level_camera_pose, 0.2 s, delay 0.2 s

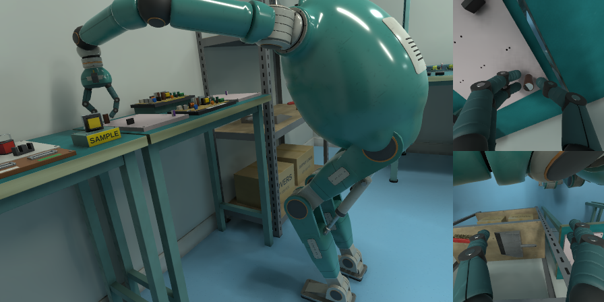R 369 -86 1343, 0 100 1, -62 1 -79, 126, tips 0 -75 146, 12 74 147, -12 74 147. L -418 104 916, 0 100 0, -94 0 -33, 24, tips 0 21 145, 12 -20 146, -12 -19 147. Base. Camera 949, -4 29 96, 99 12 0
R592478586500600501438501421126t500500500i500500500m500500500 L396526479500600500406500467024t500500500i500500500m500500500 B500500500

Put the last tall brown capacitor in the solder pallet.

L395527479500600500406500467023t500500501i500499500m500499500
